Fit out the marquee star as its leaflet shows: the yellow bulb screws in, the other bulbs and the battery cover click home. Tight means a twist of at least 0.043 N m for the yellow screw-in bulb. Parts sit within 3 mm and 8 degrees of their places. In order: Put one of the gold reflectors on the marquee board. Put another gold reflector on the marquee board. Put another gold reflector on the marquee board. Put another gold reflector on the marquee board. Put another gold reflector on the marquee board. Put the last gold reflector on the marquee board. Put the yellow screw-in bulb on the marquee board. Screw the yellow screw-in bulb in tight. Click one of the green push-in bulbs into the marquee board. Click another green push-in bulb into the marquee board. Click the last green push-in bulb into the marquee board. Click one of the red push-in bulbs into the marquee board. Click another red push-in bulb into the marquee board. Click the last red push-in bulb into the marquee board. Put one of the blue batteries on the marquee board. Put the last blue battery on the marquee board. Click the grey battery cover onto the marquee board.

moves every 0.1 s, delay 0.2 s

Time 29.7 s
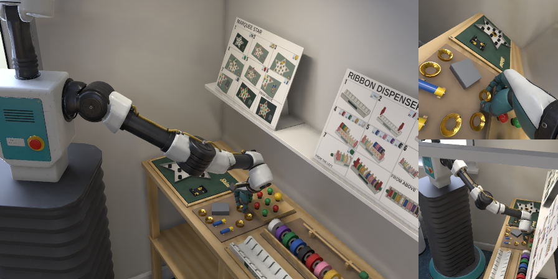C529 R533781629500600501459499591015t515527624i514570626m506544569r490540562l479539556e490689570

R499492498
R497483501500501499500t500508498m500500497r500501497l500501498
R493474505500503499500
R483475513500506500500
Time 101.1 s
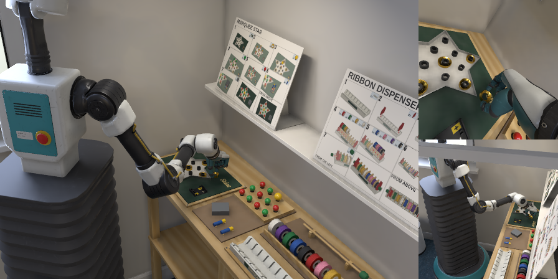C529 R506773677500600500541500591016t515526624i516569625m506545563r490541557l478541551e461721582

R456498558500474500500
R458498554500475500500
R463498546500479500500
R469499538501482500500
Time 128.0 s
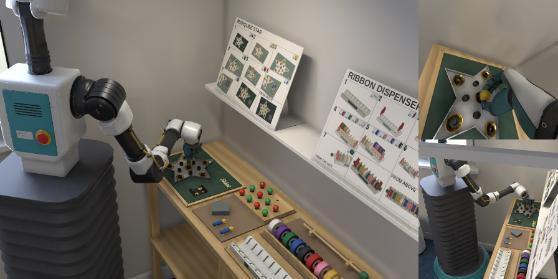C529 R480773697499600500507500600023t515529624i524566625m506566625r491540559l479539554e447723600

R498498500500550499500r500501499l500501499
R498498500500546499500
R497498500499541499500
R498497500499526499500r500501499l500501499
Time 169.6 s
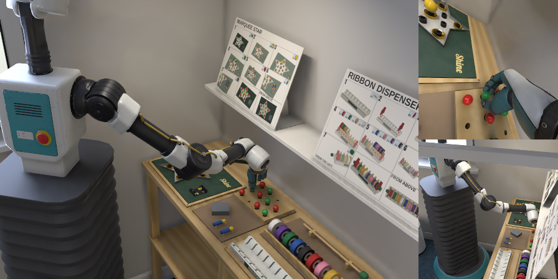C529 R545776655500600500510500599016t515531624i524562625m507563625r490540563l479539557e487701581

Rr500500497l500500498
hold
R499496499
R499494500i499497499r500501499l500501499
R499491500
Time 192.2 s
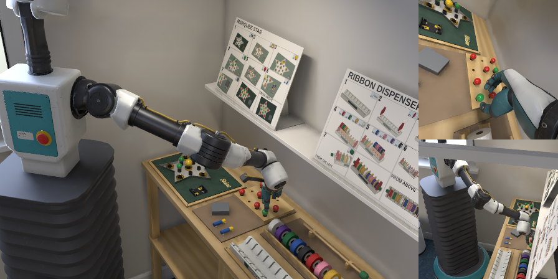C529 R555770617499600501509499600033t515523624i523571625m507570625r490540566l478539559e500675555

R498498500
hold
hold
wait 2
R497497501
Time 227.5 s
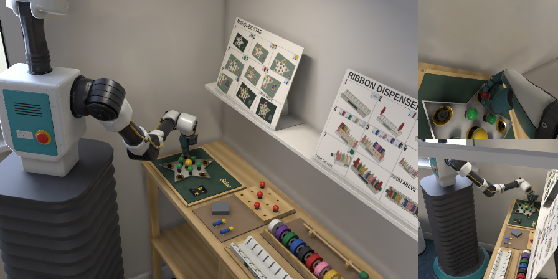C529 R475774717500600500499500600013t515533624i524561625m506562625r490543556l478542551e444713621

R499495500t500498500i500502500m501502500
Rt500496500i500504500m501505500
R499498499t500491500i500509501m501509500r500499502l500499501
Ri500507500m500506500r500500504l501497503
Rt500495500r500499504l500499504
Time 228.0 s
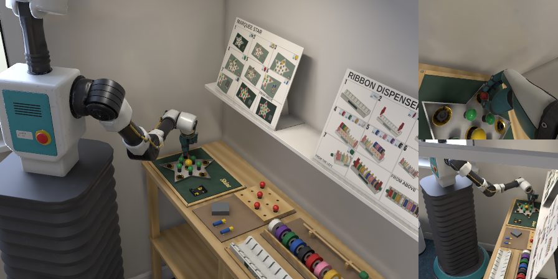C529 R475773717500600500499500600018t515531624i524563625m506564625r490543556l478542551e444713622

Rm500501500r500497504l501499503
Rr500497504l501500506
Rr500500504
R499497499r500501504
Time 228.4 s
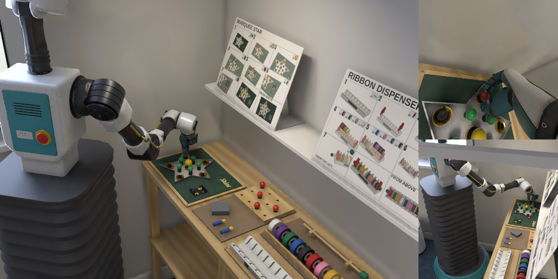C529 R476774717500600500499500600032t515523624i524570625m506570625r490541561l478540555e444713622

R499494499r500500502
R499490499r500500502
R499486499r500499501
R502482495r500500501
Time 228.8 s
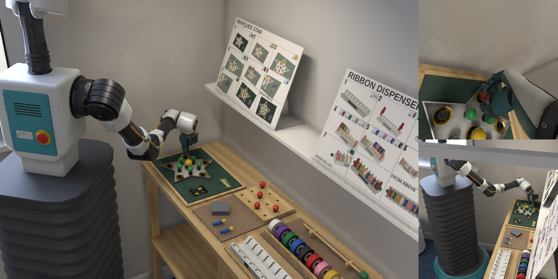C529 R475773717500600500499500600032t515523624i524570625m507571625r490541565l479540559e444713621

R508478488
R519482475500499500500
R531489460
R541496448500498500500
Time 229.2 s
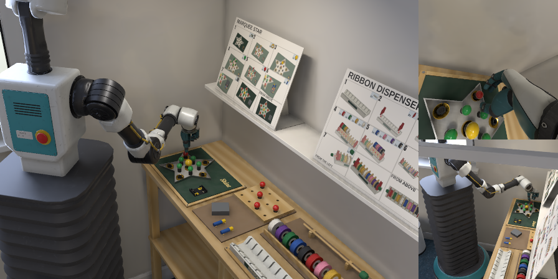C529 R478766714500600500499500600032t515523624i524570625m507571625r490540566l479540559e445714619

R545498442
R545499442500498500500
R544499443500498500500
R545498443500498500500
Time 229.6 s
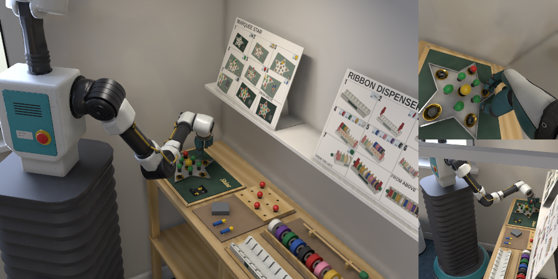C529 R494765694500600500497500600032t515523624i524570625m507571625r490540566l479540559e458718601

R545498442500498501500
R545498442499498501500
R545498443499498500500
R545499443500498500500
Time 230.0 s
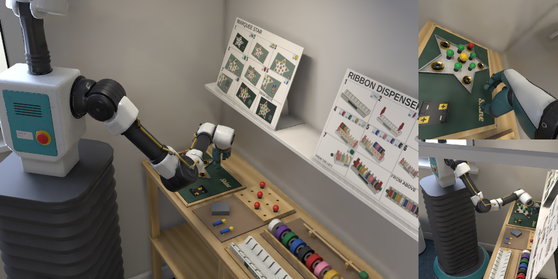C529 R513765671500600501494499600032t515523624i524570625m507571625r490540566l479540559e477711578

R545499443500498500500
R545499443500498500500
R543498446500498501500
R538500451
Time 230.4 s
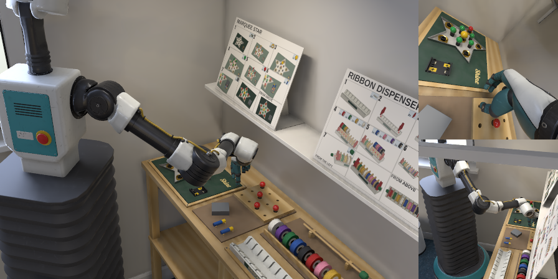C529 R531765648500600500491500600032t515523624i524570625m507571625r490540566l479540559e493693561

R532503459500499500500
R521508472499499500500
R510512485
R501512496
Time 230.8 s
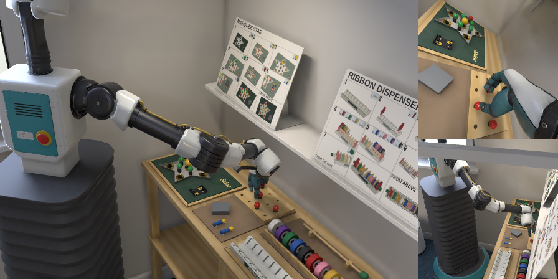C529 R547766630500600501490499599032t515523624i524570625m507571625r490540566l479540559e500679558

R497508500
R497503501
hold
hold
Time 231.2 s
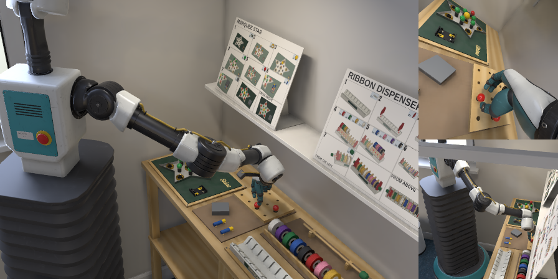C529 R548771628500600500489500599032t515523624i524570625m507571625r490540566l479540559e498684560

hold
hold
hold
R498497501
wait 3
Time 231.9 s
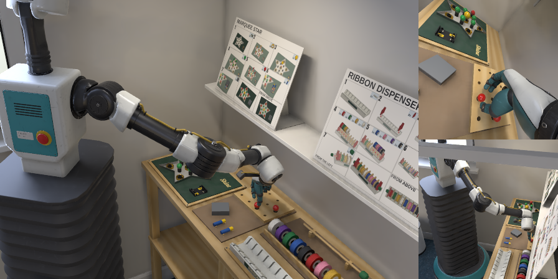C529 R548771628500600500489500599032t515523624i524570625m507571625r490540566l479540559e498684560

R498502500
R498505499500499500500
R498508499
R499507500
R498507500
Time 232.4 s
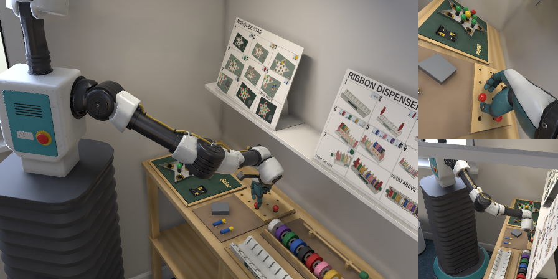C529 R548773627500600500488500599032t515523624i524570625m507571625r490540566l479540559e497686561

R498505501
R498503500
hold
hold
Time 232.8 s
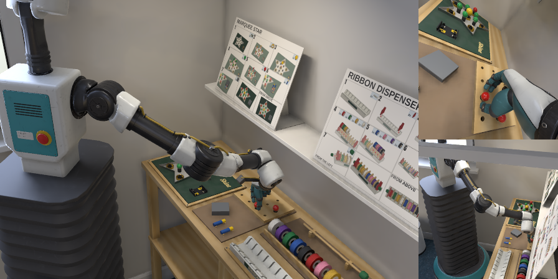C529 R548776628500600500488500599032t515523624i524570625m507571625r490540566l479540559e495689563

Rt500506500i500496501m500494500
Rt500513500i500490501m500488500
Ri500489500m500488500
Rt501503499i499497499m500498499
Rt501507497i499499498m499498498r500500498l500500498
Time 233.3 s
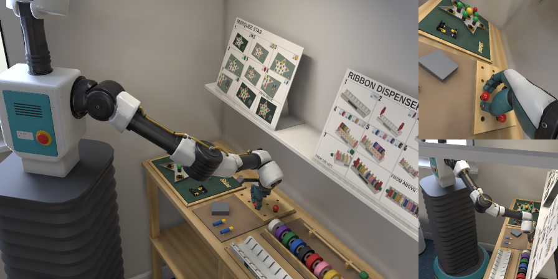C529 R548776628500600500488500599022t515529625i524566626m507565625r490540566l479540559e495690564

Rt501511496i499498498m499497497r500500497
Rt501510497l500500497
Ri499496499m500495498r500500497
Rt500508498r500500497l501501498
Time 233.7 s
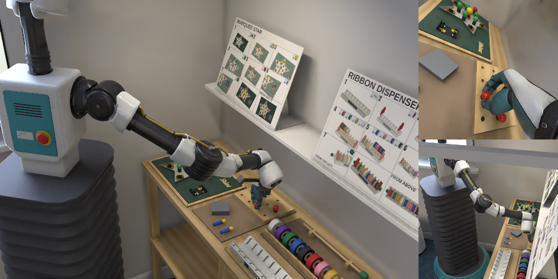C529 R548776628500600500488500599017t515532624i524563625m506563625r490540565l479540558e495690563

Rl501501498
Rt500507499m500496499r500500497l501501498
Rt500505499i500498500m500497499l500500498
R498496500r500501497l500500498
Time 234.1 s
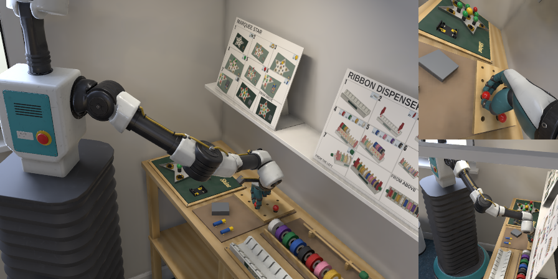C529 R548776628500600500488500599017t515532624i523563625m506563625r490540561l479540555e495690563

R498494500t500506498
R499491500l500501499
R499488500
R499485500t500507498i500497499m500496499r499501499
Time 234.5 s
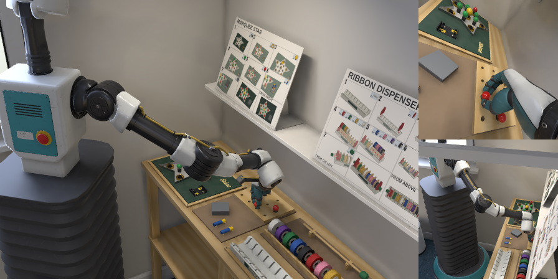C529 R548776628500600500488500599017t515531624i524563625m506563625r490541558l479541553e495689563

R498483500
R496479502
R490474507
R477476518500499500500
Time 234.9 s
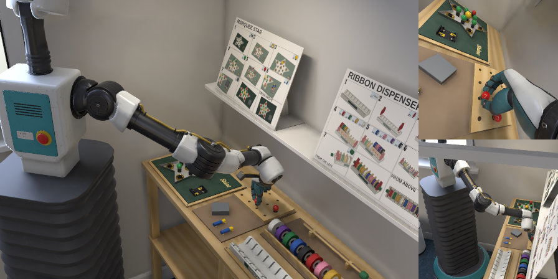C529 R548771628500600500488500599017t515532624i524563625m506563625r490542557l478541552e498684560

R460486531500496500500
R447494541501495500500
R442497545501495500500
R441498547501495500500
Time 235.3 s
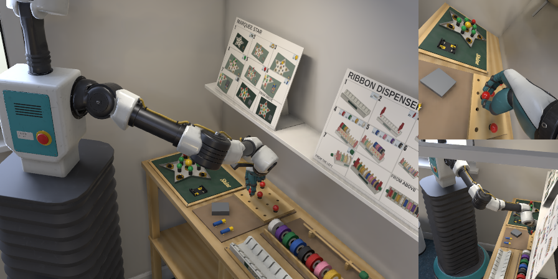C529 R540763634500600500486500599017t515532624i524563625m506563625r490542557l478542552e501676556

R441498547500494500500t499507498m500495498
R443498547500494500500r500501499l500500499
R442498547500494500500
R442499546500495499500t501508498
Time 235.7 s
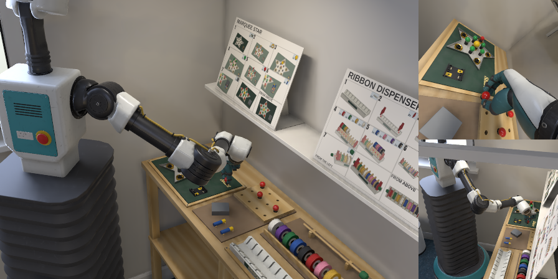C529 R517763652500600500479500598017t514532624i524563625m506563625r490542557l478542552e493692558

R442498547501494499500
R443498546500494500500
R442498546500494500500
R443499545500495500500i499497500m500494498
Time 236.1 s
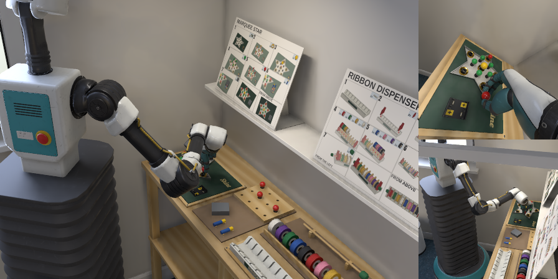C529 R494763670500600500471500596016t514532624i524563625m506563625r490543557l478542551e475713573

R444499544500495500500
R449500540500495500500t501509498i499496499r500501499
R457503533500495499500
R471507522
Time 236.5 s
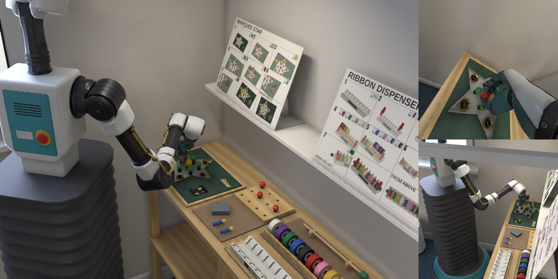C529 R472763688500600500464500593016t514532624i524563626m506563625r490543556l478542551e453723593

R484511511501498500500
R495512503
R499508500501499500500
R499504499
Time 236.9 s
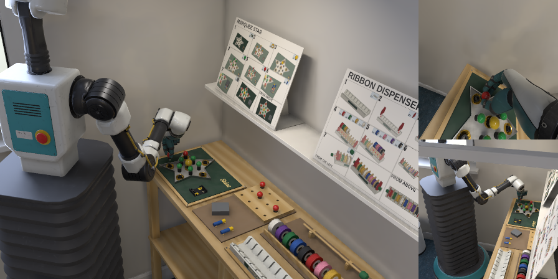C529 R459766698500600500459500591016t514532624i524562625m506563625r490543556l478542551e441723604

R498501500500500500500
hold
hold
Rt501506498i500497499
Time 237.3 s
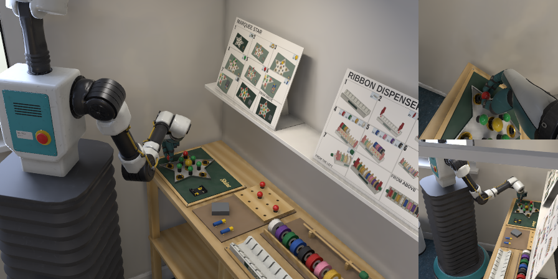C529 R459769699500600501458499591016t514532624i524562625m506563625r490543556l478542551e441723604

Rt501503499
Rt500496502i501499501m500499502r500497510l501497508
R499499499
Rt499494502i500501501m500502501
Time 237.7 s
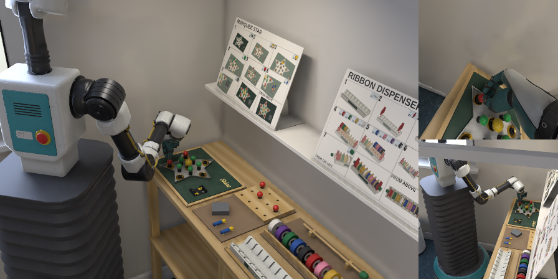C529 R459769699500600500459500591001t516542621i523558624m506557623r490543556l478542551e441723604

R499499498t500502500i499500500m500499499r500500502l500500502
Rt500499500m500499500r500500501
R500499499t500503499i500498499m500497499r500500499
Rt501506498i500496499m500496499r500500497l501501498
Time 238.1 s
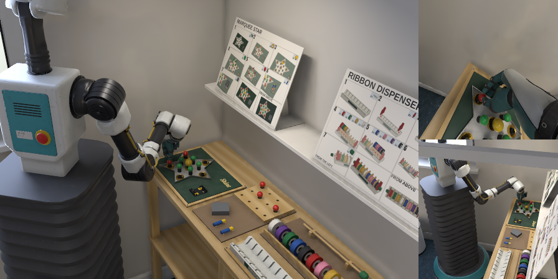C529 R459769699500600500459500591006t515537624i524558625m506558625r490540566l479539559e441723604

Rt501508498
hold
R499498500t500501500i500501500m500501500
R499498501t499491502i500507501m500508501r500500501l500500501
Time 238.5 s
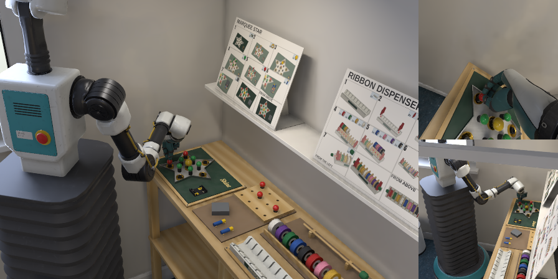C529 R460770698500600500459500591000t516542622i523555624m506553624r490540563l479539558e441723604

R499498502t499482502i501513501m500515501r500500502l500500502
Rt499481502i500514501m500515501
Rr500500502
R499499499i500504500
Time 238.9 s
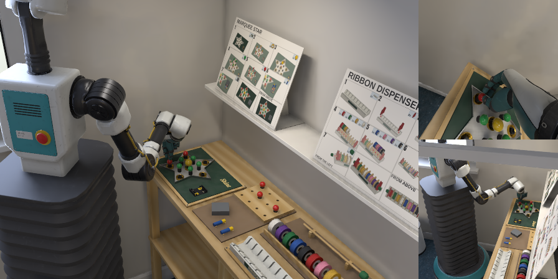C529 R460769699500600500459500591010t515536624i524561625m506561625r490540564l479539558e441723605

hold
hold
R499502499
R499505499
